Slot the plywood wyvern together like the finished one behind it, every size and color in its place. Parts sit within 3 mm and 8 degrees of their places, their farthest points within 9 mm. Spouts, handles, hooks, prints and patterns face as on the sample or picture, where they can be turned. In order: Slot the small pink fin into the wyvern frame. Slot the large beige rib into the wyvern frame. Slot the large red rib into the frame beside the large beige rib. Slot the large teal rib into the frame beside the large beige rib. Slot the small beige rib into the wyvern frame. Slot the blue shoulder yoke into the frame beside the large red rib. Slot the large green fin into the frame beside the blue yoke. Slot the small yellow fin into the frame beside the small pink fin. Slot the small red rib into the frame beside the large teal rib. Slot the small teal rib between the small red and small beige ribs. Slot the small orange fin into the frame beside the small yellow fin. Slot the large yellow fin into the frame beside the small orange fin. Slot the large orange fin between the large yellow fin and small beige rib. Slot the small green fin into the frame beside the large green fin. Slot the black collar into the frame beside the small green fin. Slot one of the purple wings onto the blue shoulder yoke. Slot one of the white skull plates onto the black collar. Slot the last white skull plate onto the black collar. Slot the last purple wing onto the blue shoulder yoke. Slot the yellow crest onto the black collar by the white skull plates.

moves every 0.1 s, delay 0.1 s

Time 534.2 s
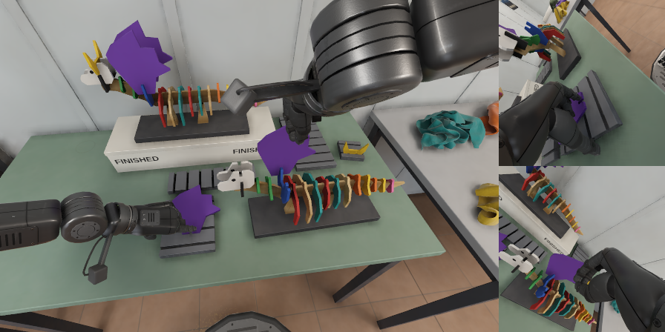C549 R522567325515598508483494598000t515544623i523554625m506552625r490541560l479540555e595497289 L451642315500597526402506481063t515506625i514400626m506456574r490460566l478461560e373556263 E492547

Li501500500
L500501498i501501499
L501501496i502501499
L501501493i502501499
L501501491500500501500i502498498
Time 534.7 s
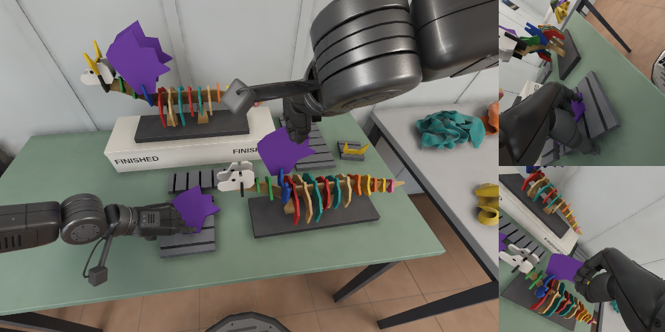C549 R522567325515598508483494598000t515544623i523554625m506552625r490541560l479540555e595497289 L452642314501596526402506481062t515506625i514403626m506456574r490460566l478461560e372556262 E492547

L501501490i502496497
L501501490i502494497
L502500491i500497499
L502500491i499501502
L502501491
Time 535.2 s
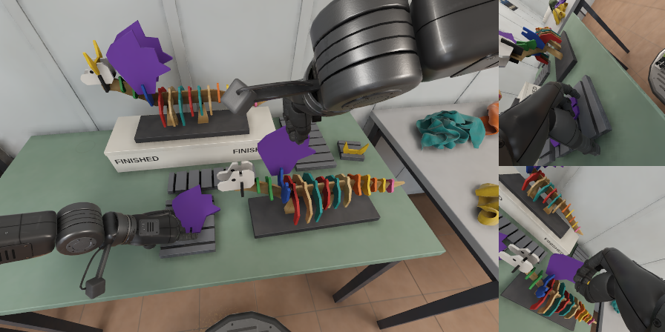C549 R522567325516598508483494598000t515544623i523554625m506552625r490541560l479540555e595497289 L452643309500596526402505480065t515506625i515397624m506456574r490460566l478461560e371558259 E492547

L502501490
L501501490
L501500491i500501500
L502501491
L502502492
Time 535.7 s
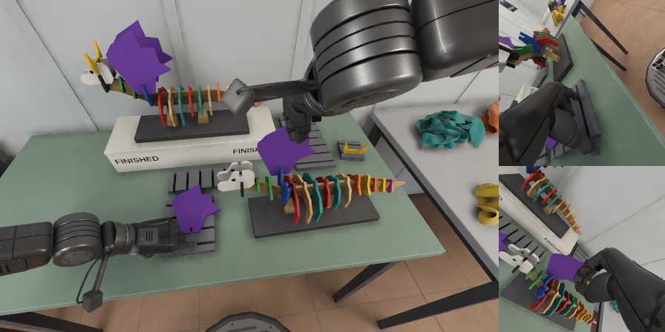C549 R522567325515598508483494598000t515544623i523554625m506552625r490541560l479540555e595497289 L453643304500596526402505481063t515506625i515400625m506456574r490460566l478461560e370560255 E492547

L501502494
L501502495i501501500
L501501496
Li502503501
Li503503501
